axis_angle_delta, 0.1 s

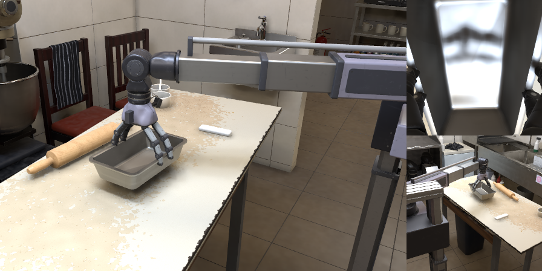R 407 -735 860, 0 0 -100, 2 100 0, 126, tips 18 -78 143, 18 85 139, -18 77 144, -18 -79 143. Camera 1195 -129 1380, -80 -42 -43, -48 88 4

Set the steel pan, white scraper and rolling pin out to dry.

position: -5.2 -2.3 0.0; rotation: -0.45 0.54 -0.71 0.7; thumb: 0.0 2.7 0.7; index: 0.0 -4.3 1.1; middle: 0.0 -4.4 0.7; ring: 0.0 4.6 0.8
